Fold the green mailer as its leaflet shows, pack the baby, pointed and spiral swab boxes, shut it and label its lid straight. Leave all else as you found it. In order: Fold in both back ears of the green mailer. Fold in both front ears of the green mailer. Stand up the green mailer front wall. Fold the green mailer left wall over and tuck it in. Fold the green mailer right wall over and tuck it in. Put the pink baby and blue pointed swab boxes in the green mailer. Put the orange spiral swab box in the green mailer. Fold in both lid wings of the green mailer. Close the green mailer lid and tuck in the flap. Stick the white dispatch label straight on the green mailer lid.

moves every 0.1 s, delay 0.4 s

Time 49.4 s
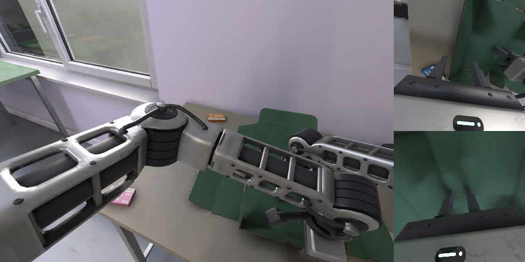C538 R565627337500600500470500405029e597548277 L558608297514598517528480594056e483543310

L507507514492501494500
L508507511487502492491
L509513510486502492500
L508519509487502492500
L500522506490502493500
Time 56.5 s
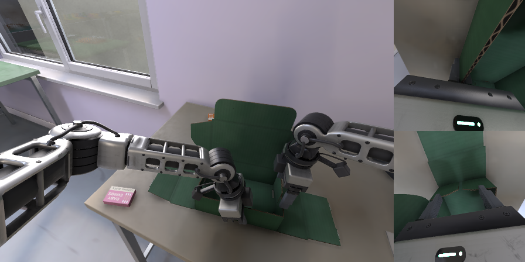C538 R558610329500600502473502404087e604540274 L531625315536593489527501596003e442557317

hold
L497509500500499500517
hold
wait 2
L497495501500500500500e496493502
L493476502501500502500
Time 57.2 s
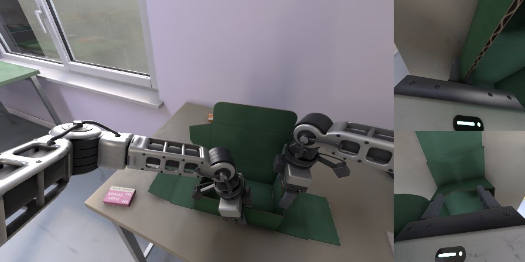C538 R558610328500600501473500404080e603540274 L530625315535593488527502596017e442557317

L491459504502500504500
L488453505503501506500
L485461507503506505500
L480476511504514504500
L474489517505522503495
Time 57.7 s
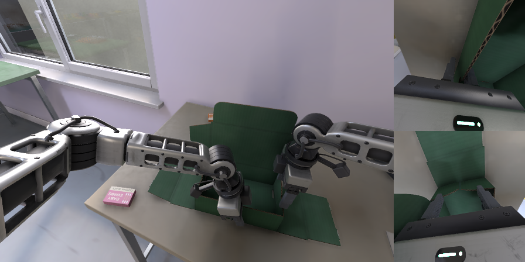C538 R558610328500600501473501404080e604540274 L529621315532594490527501596020e441553318

L468497521505528502500
L463500523505532502494
L462500524506533502500
L463500524506533502500
L463501524506533502500
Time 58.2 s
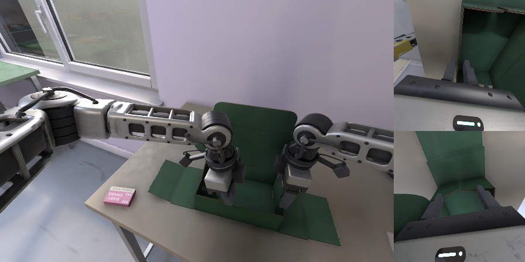C538 R558610328500600501473501404080e603540274 L518604320523597492545497589018e435542320

L463501525506533502496
L463500525506533502500
L463500525506534502495
L462501525506534501500
L460507524505530499500
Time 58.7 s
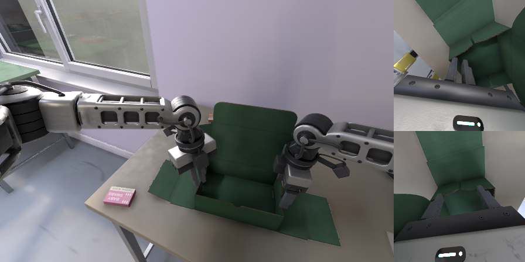C538 R558610328500600501473501404080e604540274 L498604333514599492588491547012e422538318

L457515523504524497500
L457524519502516494500
L460531515499508492500
L471526510498502493500e486507489
L487513505
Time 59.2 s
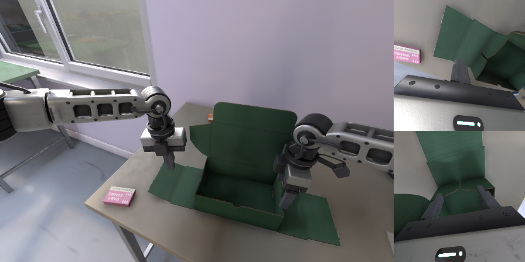C538 R558610328500600501473501404080e603540274 L477604346510599496599490488000e410537313

L498503502500500499500
hold
hold
L502511500500500499500
L504521500
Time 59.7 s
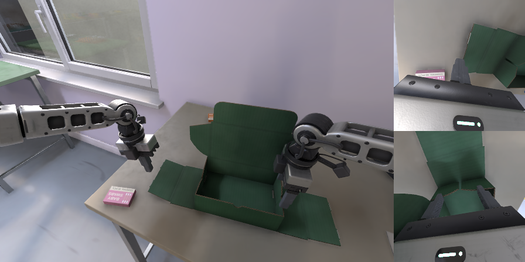C538 R558610328500600501473501404080e604540274 L460616352520598494594479474000e401540306

L505525500499500498500
L506521500
L507509499
L509495498501500501500
L510486499501500502500
